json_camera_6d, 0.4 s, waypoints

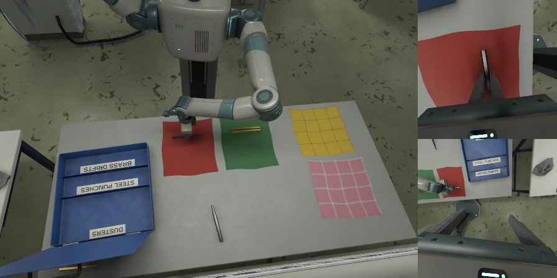R -462 -350 781, -3 45 89, -99 -11 2, 128. L -109 -18 1288, -4 45 89, -10 -89 45, 15. Base. Camera 2045, 4 -45 -89
{"right": {"position": [-0.462, -0.350, 0.781], "rotation": [-0.110, 0.886, -0.451, -0.993, -0.114, 0.019], "gripper": 0.128}, "left": {"position": [-0.109, -0.018, 1.288], "rotation": [-0.994, 0.073, -0.079, -0.101, -0.888, 0.448], "gripper": 0.015}, "base": [0.000, 0.000, 0.000]}

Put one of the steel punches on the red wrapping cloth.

{"right": {"position": [-0.462, -0.350, 0.781], "rotation": [-0.110, 0.885, -0.452, -0.993, -0.114, 0.018], "gripper": 0.128}, "left": {"position": [-0.109, -0.016, 1.291], "rotation": [-0.994, 0.073, -0.080, -0.101, -0.888, 0.448], "gripper": 0.010}, "base": [0.000, 0.000, 0.000]}
